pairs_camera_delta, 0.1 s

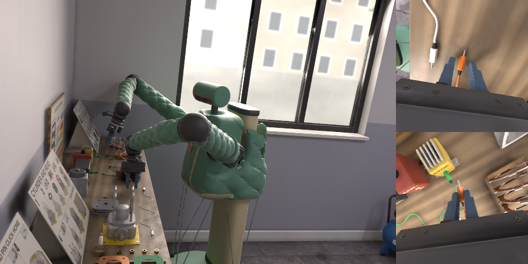R -506 53 2089, -44 87 23, 8 -21 97, 11. L -317 258 1782, -7 99 10, -96 -4 -27, 28. Camera 715, 12 -97 -23

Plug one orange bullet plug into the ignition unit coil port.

R: position x=+0 y=+0 z=+0 grip=-11 | L: position x=+0 y=+2 z=+1 rotation rx=+0.7 ry=+1.4 rz=+0.6
